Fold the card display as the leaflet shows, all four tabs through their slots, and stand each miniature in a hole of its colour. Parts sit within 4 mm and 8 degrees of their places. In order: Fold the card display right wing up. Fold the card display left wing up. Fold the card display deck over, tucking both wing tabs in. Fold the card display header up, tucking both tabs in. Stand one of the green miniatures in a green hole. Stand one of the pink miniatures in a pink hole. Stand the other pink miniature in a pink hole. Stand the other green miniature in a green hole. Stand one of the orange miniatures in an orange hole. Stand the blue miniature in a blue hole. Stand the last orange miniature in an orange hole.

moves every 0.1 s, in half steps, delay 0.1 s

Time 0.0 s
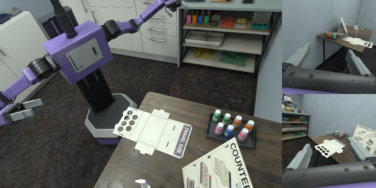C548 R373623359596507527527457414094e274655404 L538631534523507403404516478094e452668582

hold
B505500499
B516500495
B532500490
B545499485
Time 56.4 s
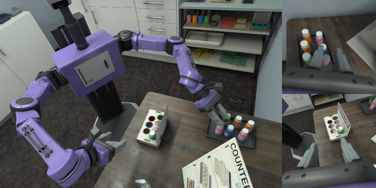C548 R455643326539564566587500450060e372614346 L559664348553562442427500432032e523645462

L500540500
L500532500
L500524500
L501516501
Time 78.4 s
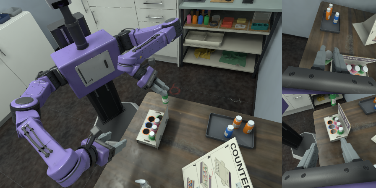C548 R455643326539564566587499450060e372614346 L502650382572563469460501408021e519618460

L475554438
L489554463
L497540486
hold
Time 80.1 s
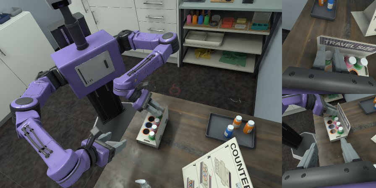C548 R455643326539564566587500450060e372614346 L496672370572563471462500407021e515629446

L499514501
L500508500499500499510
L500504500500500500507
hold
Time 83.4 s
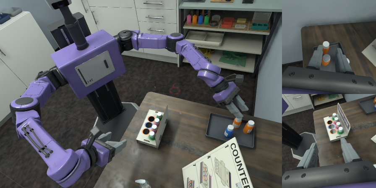C548 R455643326539564566587499450060e372614346 L580664355555561443428500430034e524642465

L499500499
hold
L500508500
L500520500
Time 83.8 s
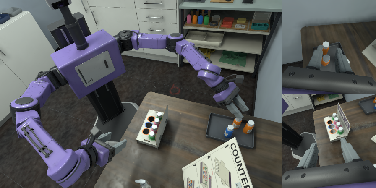C548 R455643326539564566587500450060e372614346 L580664355555561443428500430034e524642465

L500534500
L500540500
L500538500
L500530500
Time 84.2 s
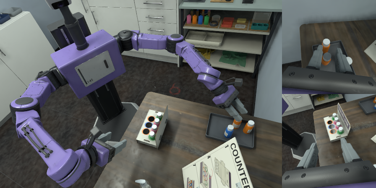C548 R455643326539564566587500450060e372614346 L580670355555561443428500430034e524644466

L500520500
L500512500
hold
hold
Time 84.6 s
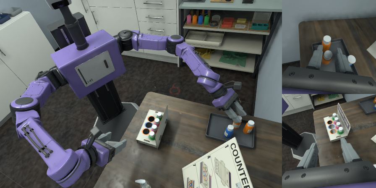C548 R455643326539564566587500450060e372614346 L580673355555561443428500430034e524645466

hold
L500500500500500500466
hold
hold
hold
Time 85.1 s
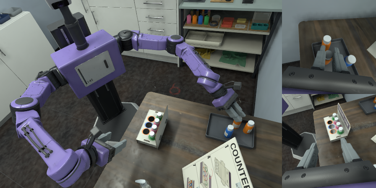C548 R455643326539564566587500450060e372614346 L580673355555561443428500430021e524645466

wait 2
L499472501
L497440500
L496400501
L486382506
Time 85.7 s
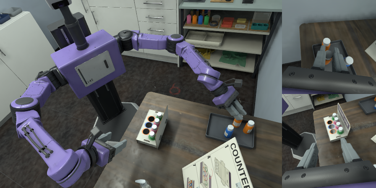C548 R455643326539564566587500450060e372614346 L579665355555561443428500430021e524642465

L456394518500496500500
L421422533500494500500e508470540
L394458546500488500500e509484552
L378482553501486501500e508488548
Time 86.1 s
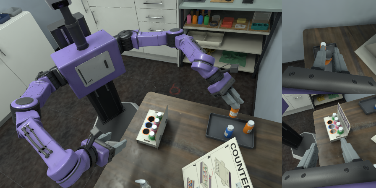C548 R455643326539564566587500450060e372614346 L571651358556561444430500429021e525636468

L372494555501484501500e505486540
L369500555501484501500
L369502555501484501500
L369504555501482501500
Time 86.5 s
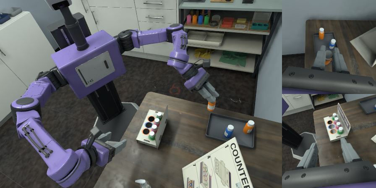C548 R455643326538564566587500450060e372615347 L550649368561561449436500423021e526634476

L369504555501482501500
L369504555501482501500
L369502555501484501500
L369502555501484501500e490462467
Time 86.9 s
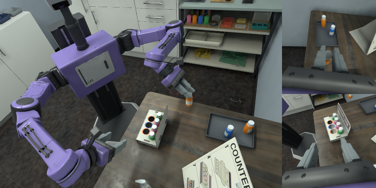C548 R455643326539564566587500450060e372615347 L525650378566561456445500417021e525628477

L368502551500484500500e485454453
L367502544501482501500e478446435
L367502519500482500500
L371504486503482500500
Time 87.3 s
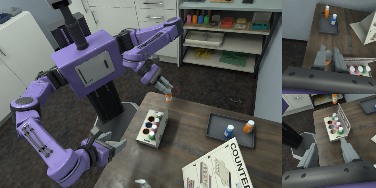C548 R455643326539564566587500450060e372614346 L506650386569561462452499412021e524622471

L389504441503484500500
L410504406501484501500
L430506383500488500500
L442508375499492501500
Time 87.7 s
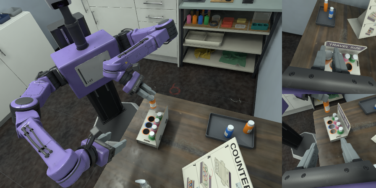C548 R455643326539564566587500450060e372614346 L488650376573562470461501408021e513613450

L450522381
L458538395
L472550426
L485554459
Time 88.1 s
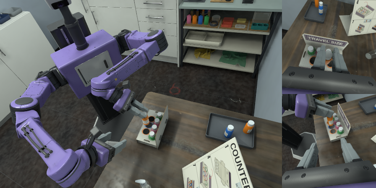C548 R455643326539564566587499450060e372614346 L479655355573562472464501407021e497617430

L494540483
hold
L499506499499500499500
hold
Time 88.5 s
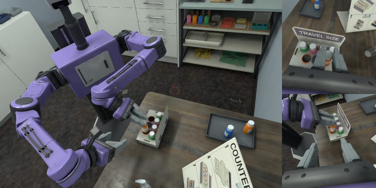C548 R455643326539564566587500450060e372614346 L478660353573562471463500407021e497620428

hold
hold
L500506500
L500512500500502500500
L500518500
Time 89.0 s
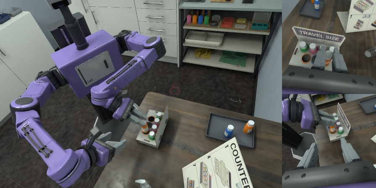C548 R455643326539564566587500450060e372614346 L478661353574561471464500407021e496620428

L500522500
L501530501
L499540501
L499544501
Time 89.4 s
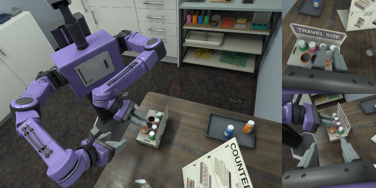C548 R455643326539564566587500450060e372614346 L478665353573561471463500407021e497624428

L500542500
L500534500
L500526500
L500516500
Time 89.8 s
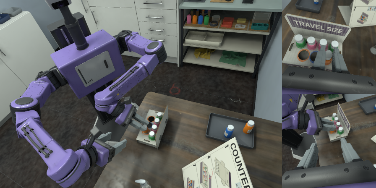C548 R455643326539564566587500450060e372614346 L478672353573561471463500407021e497627427

L500508500500500500510
L500504500500500500507
hold
hold
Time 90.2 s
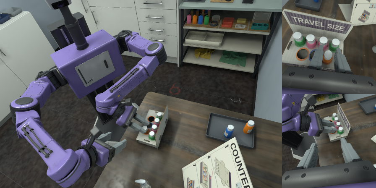C548 R455643326539564566587500450060e372614346 L478674353573561471463500407031e497628427

hold
hold
hold
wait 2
L501472501
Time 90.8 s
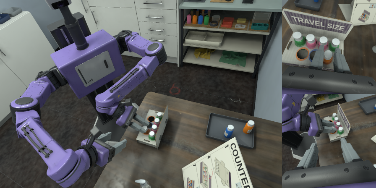C548 R455643326539564566587500450060e372614346 L478674353573561471463500407028e497628427

L506444500
L530420499499504501500
L561418496500510500500e541476541
L596432492500514500500e562500557
